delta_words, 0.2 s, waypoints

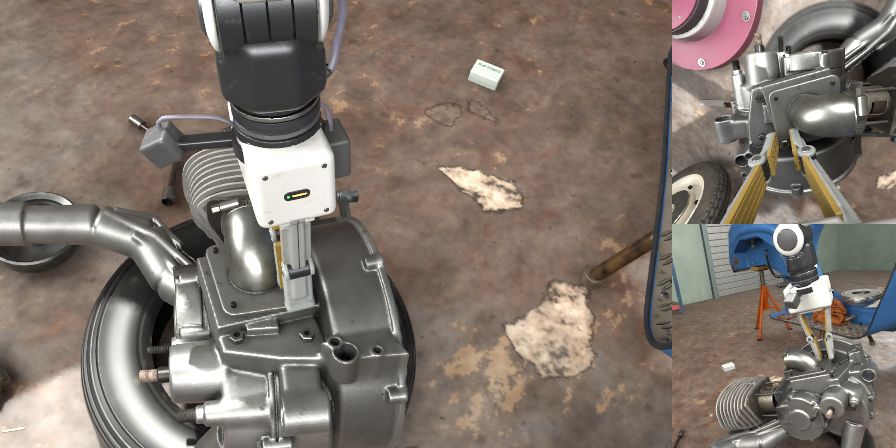R 18 532 338, 13 98 -14, -27 17 95, 18. Camera 871, 8 79 60, 99 -10 0

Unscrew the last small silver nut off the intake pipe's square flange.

R left 2 down 1 away 2 tipaway 2 cw 18 tipright 5
